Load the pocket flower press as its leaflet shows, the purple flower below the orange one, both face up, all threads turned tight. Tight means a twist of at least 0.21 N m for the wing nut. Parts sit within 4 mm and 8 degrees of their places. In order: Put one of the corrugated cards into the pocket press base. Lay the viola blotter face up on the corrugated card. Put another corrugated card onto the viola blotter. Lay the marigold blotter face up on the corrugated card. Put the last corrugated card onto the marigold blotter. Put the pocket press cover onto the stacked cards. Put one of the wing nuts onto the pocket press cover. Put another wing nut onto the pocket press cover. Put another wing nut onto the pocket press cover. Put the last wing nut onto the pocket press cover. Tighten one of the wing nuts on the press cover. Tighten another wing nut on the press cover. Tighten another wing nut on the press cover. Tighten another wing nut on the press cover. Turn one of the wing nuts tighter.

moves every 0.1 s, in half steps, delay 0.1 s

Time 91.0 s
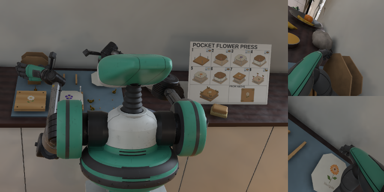C536 R484780666500600500485500599096t515472614i521621615m504622615r487623612l471619590e552733585 L402774657484534593599500517096t515527614i521379615m504378616r487378612l472383592e443785537

Lt500497502i500502502m500504502r500504503l500503503
Lt500492505i500508506m500509506r500506504l500505505
Lt500490506i500508506m500506504r500506504l500505504
Lt500494504i500503501m500505503r500506504l500505504
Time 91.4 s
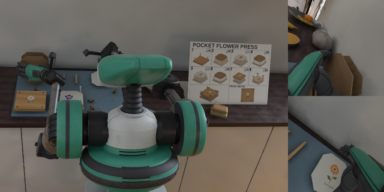C536 R484780666500600500485500599096t515472614i521621615m504622615r487623612l471619590e552733585 L402774657484534593599500517096t515523617i521382618m504384620r487382616l472387596e443785537

Lt500501499i500505502m500501500r500507504l500505504
Lt501497500i500507503m500502500
Lt501492502i499508503m500502500r500502501
Li499506502m500502500
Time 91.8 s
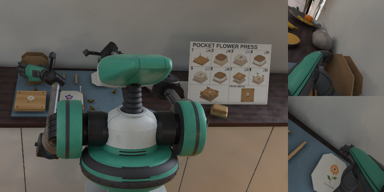C536 R484780666500600500485500599096t515472614i521621615m504622615r487623612l471619590e552733585 L402774657484534593599500517096t516522617i521385619m504386621r487388619l472393601e443785537

Lt499493502m500503500r500502501
Lt498495502i500507503r500503501
Lm500504501
hold
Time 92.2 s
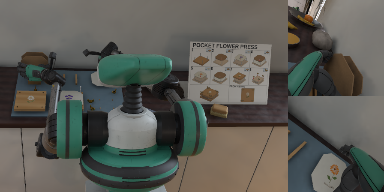C536 R484780666500600500485500599096t515472614i521621615m504622615r487623612l471619590e552733585 L402774657484534593599500517096t515521618i521384619m504385620r487387619l472393601e443785537

hold
L501486498
L502472494
L505460489498502501500e489494501
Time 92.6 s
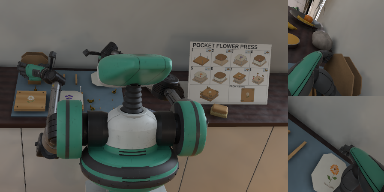C536 R484780666500600500485500599096t515472614i521621615m504622615r487623612l471619590e552733585 L402771657484534593599500517096t515521618i521384619m504386620r487388619l472393601e443785538

L508456488492506506500
L513468483485512510500
L522488481479518515500
L525498478476522518500m500504501r501501500
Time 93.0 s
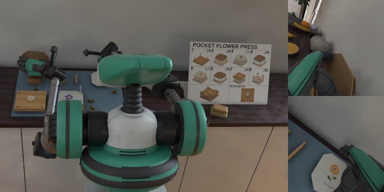C536 R484780666500600500485500599096t515472614i521621615m504622615r487623612l471619590e552733585 L405765654488541590599507510096t515521618i521384619m504385620r487389619l472393601e440784537

L525500476474522518500
L527496476474522518500
L529498477474522518500t499496501r501500500
L529498477476522518500
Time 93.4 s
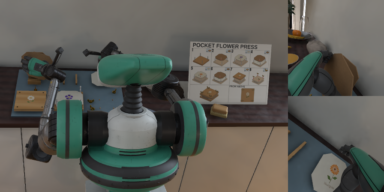C536 R484780666500600500485500599096t515472614i521621615m504622615r487623612l471619590e552733585 L412765648497558581597522489096t515521618i521384619m504385620r488388619l472393601e434785531

L530498475476522518500
L528498474474522518500e466490487
L530498475474522518500
L532496475474522518500
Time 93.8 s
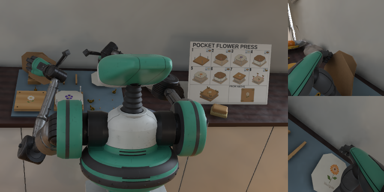C536 R484780666500600500485500599096t515472614i521621615m504622615r487623612l471619590e552733585 L418765642500572570590531468096t515521618i521384619m504385620r488388619l472393601e427783528

L532496475474522518500
L532496475474522518500
L532498475474522518500
L532498475474522518500
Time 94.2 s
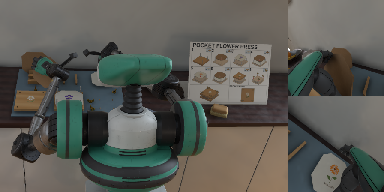C536 R484780666500600500485500599096t515472614i521621615m504622615r487623612l471619590e552733585 L424765637500582557580534451096t515521618i521384619m504385620r488388619l472393601e424781528

L532496475474522518500
L532498475474522518500i500507503m500505502r499500500
L532498475474522518500
L532500475474522518500
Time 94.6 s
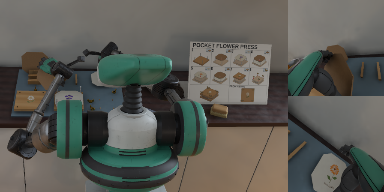C536 R484780666500600500485500599096t515472614i521621615m504622615r487623612l471619590e552733585 L431765631496591541565533432096t515521618i521384619m504386621r487388619l472393601e421778529

L534502476474522518500m500505501r500502501
L534504476474522518500
L531504477476522518500
L531506477474522518500e493480517
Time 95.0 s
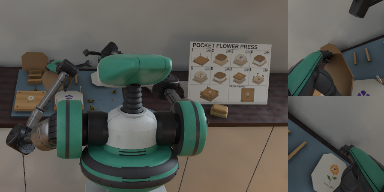C536 R484780666500600500485500599096t515472614i521621615m504622615r487623612l471619590e552733585 L438766626488596524548527417096t515521618i521384619m504386621r487389619l472393601e419774532

L533510478474520518500
L531514477474520518500
L531518477474522518500
L531518479476522518500
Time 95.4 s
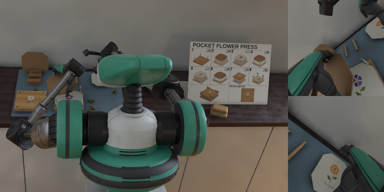C536 R484780666500600500485500599096t515472614i521621615m504622615r487623612l471619590e552733585 L444769620477597508531515406096t515521618i521384619m504386621r487389619l472393601e419771536

L528520481477520516500
L521516485482516514500
L515512490487512509500
L508506494493506504500
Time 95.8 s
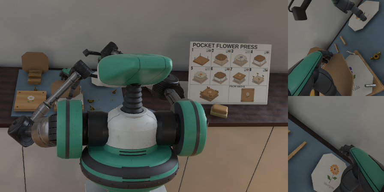C536 R484780666500600500485500599096t515472614i521621615m504622615r487623612l471619590e552733585 L449773616467594498517504401096t515521618i521384619m504386621r487389619l472393601e420770539

hold
hold
L513504499501502498500
L522508502502504499500
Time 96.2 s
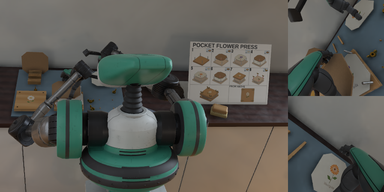C536 R484780666500600500485500599096t515472614i521621615m504622615r487623612l471619590e552733585 L451774616466594497514502401096t515521618i521384619m504386621r487389619l472393601e420770539

L518514501
L508516500
L502514501
L500512500
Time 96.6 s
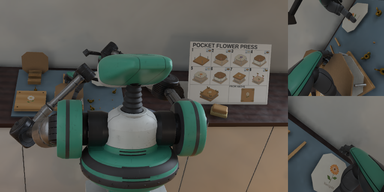C536 R484780666500600500485500599096t515472614i521621615m504622615r487623612l471619590e552733585 L453777616466594498513503401096t515521618i521384619m504386621r487389619l472393601e421771539

L500510500
L501510498
Lt500497501i501506503r500502501
hold
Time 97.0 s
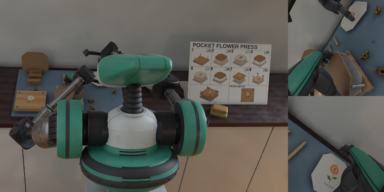C536 R484780666500600500485500599096t515472614i521621615m504622615r487623612l471619590e552733585 L453779616466594498513502401096t515521618i521384619m504386621r487390620l472393601e421772538

L500500500
Lt500492503i499508503m500502501r500499499l500498499
hold
Lt500500501i499498500m500499501r500498499
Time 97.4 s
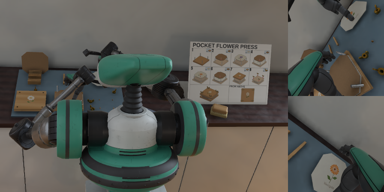C536 R484780666500600500485500599096t515472614i521621615m504622615r487623612l471619590e552733585 L453779616466594498513503401096t515515620i521393623m504391622r487391620l472393600e421772538

Lt500505499m500497500r500498499l500498499
Lt500507498i500494497m500495498r500496498l500496497
Lt499508496i500493495m500492495r500492495l500493495
Lt500509495i500490493m500491494r500492495l500492493
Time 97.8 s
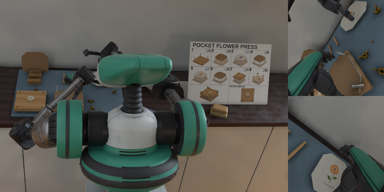C536 R484780666500600500485500599096t515472614i521621615m504622615r487623612l471619590e552733585 L453779616466594498513503401096t514521619i521387620m504385620r487386617l472388597e421772538

Lr500493495
Lt498503497
Lt501501498m500499499l499497497
Lt501501499
